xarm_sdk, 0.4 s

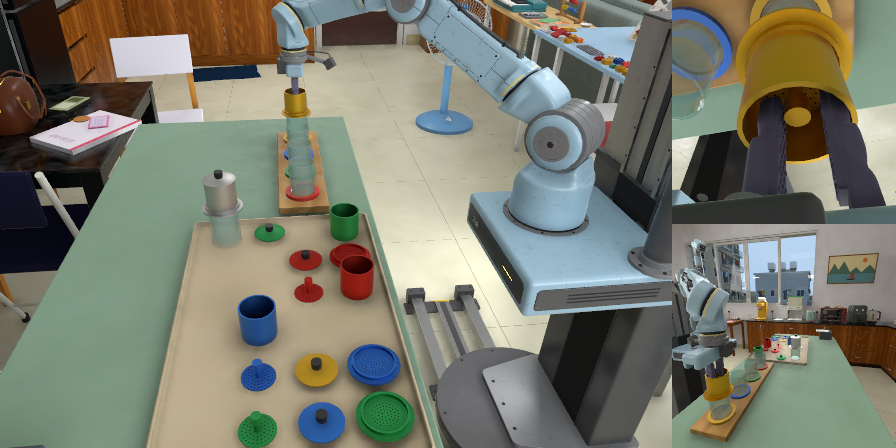R 546 -467 967, 0 -1 -100, -1 -100 1, 19. Base. Camera 587 881 1428, -9 -84 -54, -99 11 0
arm.set_servo_cartesian([545.8, -467.4, 967.2, 179.5, -0.2, -0.8])
arm.set_gripper_position(230)
base.move(0.0, 0.0, 0.0)

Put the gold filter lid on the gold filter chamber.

arm.set_servo_cartesian([546.5, -445.1, 1013.6, 179.6, -0.4, -0.8])
